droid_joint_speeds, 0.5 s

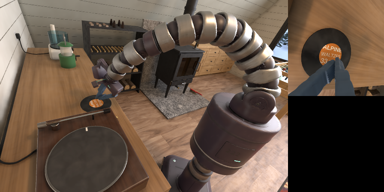R joints 115 19 -27 15 7 10 128, 42 -739 45, -17 -48 -86, -21 -84 50, 0. Torso joints 179. Camera 618 -400 519, -83 -12 -55, -25 96 16

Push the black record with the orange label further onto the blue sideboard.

[-0.53, -0.21, 0.33, 0.24, 0.51, -0.07, -0.82, 0.55, 0.000]
